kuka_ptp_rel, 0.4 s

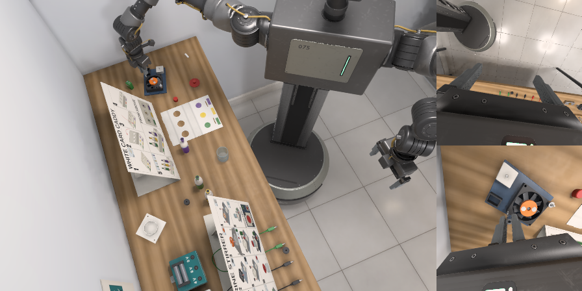R joints 78 117 -121 84 -49 10 82, 35 -758 84, 0 0 -100, 40 92 0, 12. L joints 132 37 -124 134 -63 19 125, 399 260 327, 0 0 -100, 83 55 0, 110. Torso joints 854. Base. Camera 872 -99 1338, -39 -16 -91, -25 97 -6

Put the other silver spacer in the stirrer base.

R: PTP_REL {A1 0.18, A2 -0.24, A3 -0.59, A4 -0.42, A5 0.42, A6 0.24, A7 -0.06}
R: GRIP(0.0)
L: PTP_REL {A1 0.04, A2 -0.11, A3 0.07, A4 0.09, A5 0.02, A6 0.02, A7 0.20}
